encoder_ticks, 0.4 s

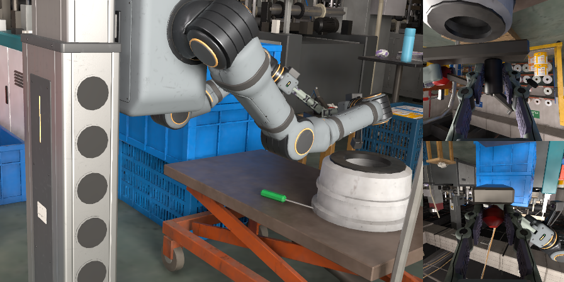R joints 40 -5 60 65 -68 -73, 697 32 308, 38 89 -25, -92 39 -1, 31. L joints 34 1 84 29 -70 -28, 722 125 310, 70 -43 -57, 51 86 -2, 27. Torso joints 447. Camera -508 -944 594, 60 76 -25, 79 -61 6
2506,1986,2734,2793,1273,1220,31,2436,2060,3008,2372,1256,1725,27,447

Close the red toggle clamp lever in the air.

2557,1960,2792,2596,1167,1364,0,2434,2061,3012,2374,1257,1730,0,448
